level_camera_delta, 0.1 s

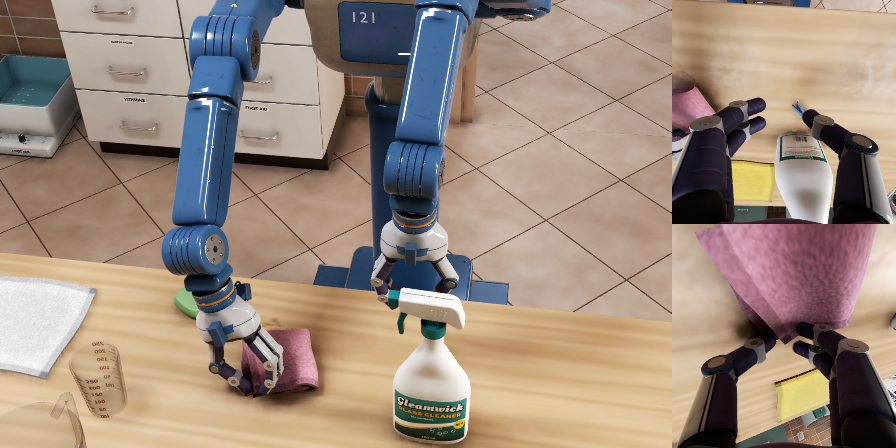R -172 1089 899, 27 93 -25, 94 -32 -15, 20, tips 0 -18 145, 12 21 147, -12 17 146. L 68 987 967, 0 100 0, 98 0 -19, 40, tips 0 30 145, 12 -28 147, -12 -28 147. Camera 1113, -3 66 75, 100 5 0

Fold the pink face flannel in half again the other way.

R498504502500500497489t500507498i500490497m500494498 L500501499500500500499t500500500i500500500m500500501
